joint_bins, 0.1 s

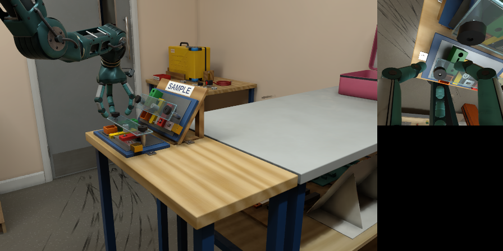R joints -33 26 70 26 -74 129, 458 291 925, -1 -10 -99, -13 -99 10, 63, tips 0 -40 152, 35 20 153, -34 20 152. Torso joints 825. Base. Camera 91 -719 1192, 52 80 -29, 84 -55 -1

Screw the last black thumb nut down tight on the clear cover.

129 122 143 130 125 129 110 128 128 128 128 128 128 128 128 128 128 128 128 128
